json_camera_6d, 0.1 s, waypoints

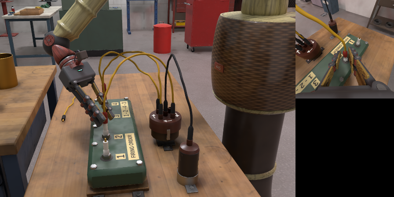R -129 50 834, 57 79 -22, -67 30 -68, 27. Base. Camera 512, 0 -92 -39
{"arm": {"position": [-0.129, 0.050, 0.834], "rotation": [0.472, -0.533, -0.702, -0.674, 0.296, -0.677], "gripper": 0.027}, "base": [0.000, 0.000, 0.000]}

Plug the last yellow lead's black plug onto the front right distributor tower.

{"arm": {"position": [-0.145, 0.037, 0.843], "rotation": [0.466, -0.535, -0.704, -0.676, 0.299, -0.674], "gripper": 0.027}, "base": [0.001, 0.000, 0.000]}
